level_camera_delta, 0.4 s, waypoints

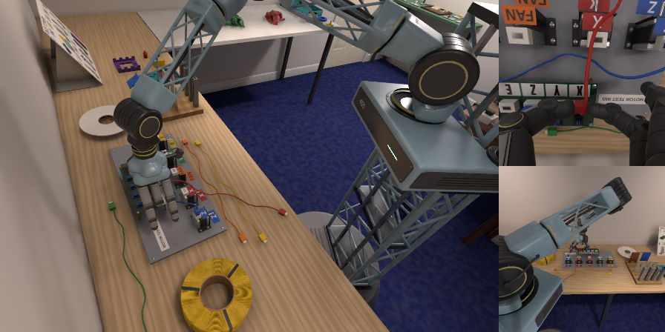R -206 691 504, 1 100 -5, 51 -5 -86, 14, tips 0 -21 158, 30 97 175, 0 16 159, -30 98 175. Base. Camera 762, 9 72 69, 99 -12 0

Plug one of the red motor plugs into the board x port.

R494492498507500490486t500506497i500498501m500491497r500498500 B500500499
